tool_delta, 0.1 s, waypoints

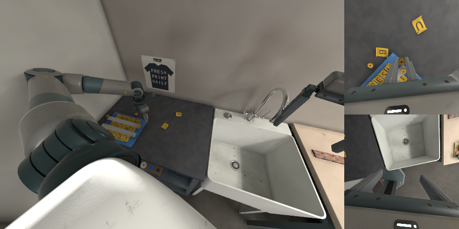R 391 288 182, 0 100 0, 78 0 -63, 128. L -191 630 515, 0 100 1, 56 0 -83, 22. Base. Head 39 48. Camera 705, 0 75 66, 100 0 0

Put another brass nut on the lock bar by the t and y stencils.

R500500500500500500500 L483507500500500471490 B500500500 E499500
